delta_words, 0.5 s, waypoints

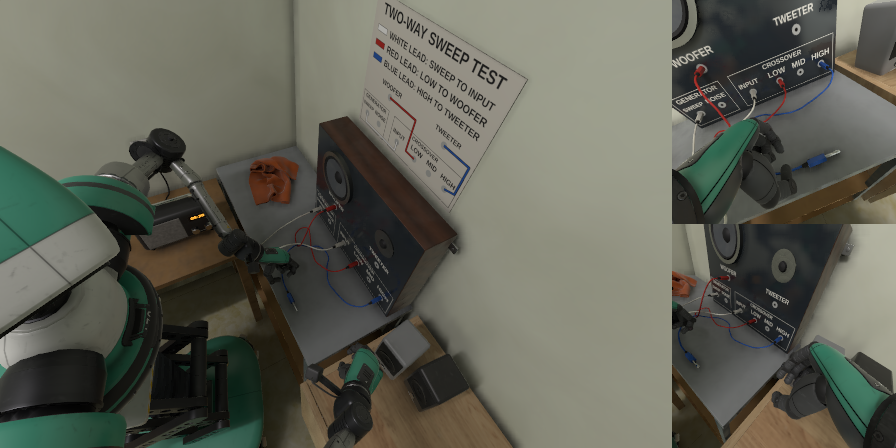R 93 789 194, -21 92 32, 66 -11 74, 19, tips 15 30 124, 21 64 125, 4 64 125, -12 65 122, -28 67 109. L -92 895 456, 17 95 -28, -86 1 -51, 9, tips 18 -30 106, 18 -64 108, 6 -43 74, -10 -40 66, -21 -39 59. Base. Camera 948, 7 79 61, 100 -8 0

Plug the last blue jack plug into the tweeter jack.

R right 0t500499500i500500500m500499500r500501500l500500500 L right 11 down 49 near 21 cw 2 open 1t500498500i500502500m500500500r500499500l500500499 B500500500
